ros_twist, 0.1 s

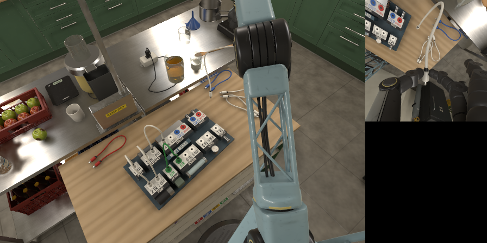R 593 -647 416, -9 -3 -100, 38 -93 -1, 9, tips 0 -17 175, 30 97 176, 0 15 177, -30 95 176. Base. Camera 194 151 1087, 40 -38 -83, -76 -65 -7

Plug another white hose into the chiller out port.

twist: {linear: {x: 0.000, y: 0.000, z: 0.000}, angular: {x: 0.00, y: 0.00, z: 0.00}}
gripper: {position: 0.000}
thumb: {thumb_x: 0.000, thumb_y: 0.000, thumb_z: 0.000}
index: {index_x: 0.000, index_y: 0.000, index_z: 0.000}
middle: {middle_x: 0.000, middle_y: 0.000, middle_z: 0.000}
ring: {ring_x: 0.000, ring_y: 0.000, ring_z: 0.000}
cmd_vel: {linear: {x: 0.000, y: 0.000}, angular: {z: 0.00}}
